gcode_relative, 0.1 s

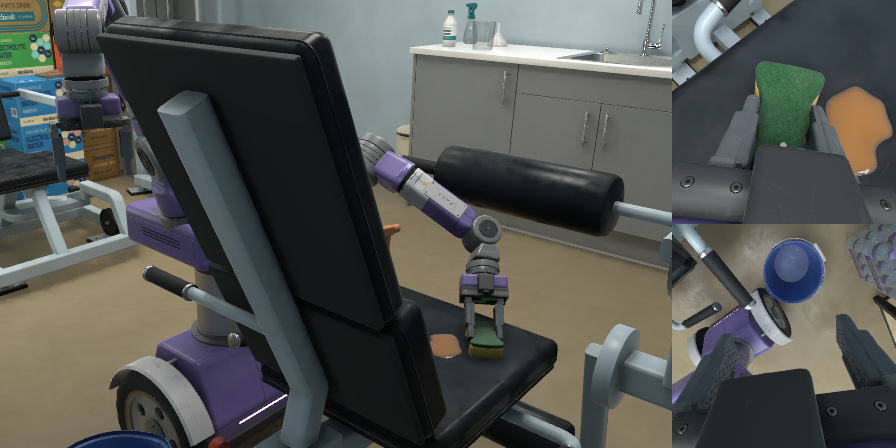R 246 -473 948, 1 0 -100, -40 -92 0, 94. L 707 76 586, 43 -59 -68, -80 -59 0, 46. Camera 1269 -1045 1257, -61 71 -34, 76 66 2

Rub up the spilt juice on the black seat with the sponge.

T2 G91 G1 X0.0 Y0.0 Z0.0 A0.0 B0.0 C0.0 S42.1
